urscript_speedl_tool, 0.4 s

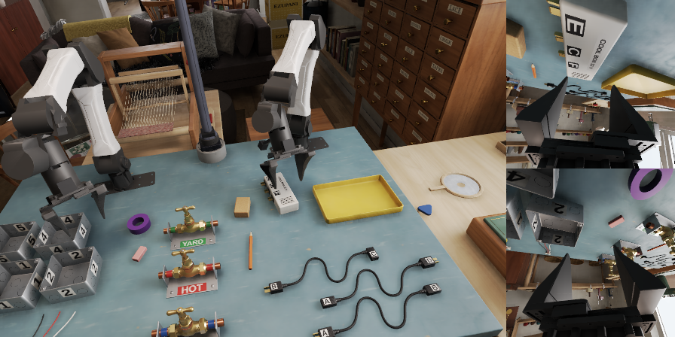R -432 525 479, 29 87 -40, 74 6 67, 75. L 48 587 651, 20 80 -56, 94 -1 34, 75. Camera 1432, -5 63 77, 100 8 0

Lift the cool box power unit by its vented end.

speedl(in_tool([0.000, 0.000, 0.000, 0.00, 0.00, 0.00]), a=5) # right
rq_move(0) # right
speedl(in_tool([-0.031, -0.038, 0.089, 0.04, -0.02, 0.08]), a=5) # left
rq_move(0) # left
